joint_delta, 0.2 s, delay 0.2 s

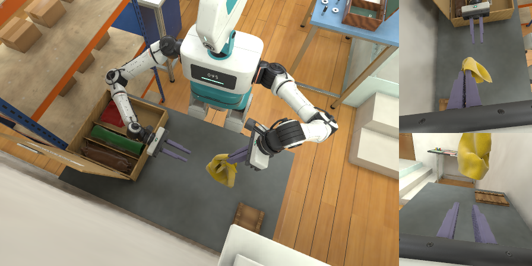R joints 58 50 -68 101 -45 44 -71, 464 -11 968, 4 96 -28, 100 -4 0, 29. L joints 106 44 -61 82 -68 105 -37, 487 185 1200, 16 -47 -87, -99 -7 -14, 3. Torso joints 325. Base. Camera 752 183 1983, -37 -16 -91, -35 94 -2

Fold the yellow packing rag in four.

L500500500500500500499497 B500500500
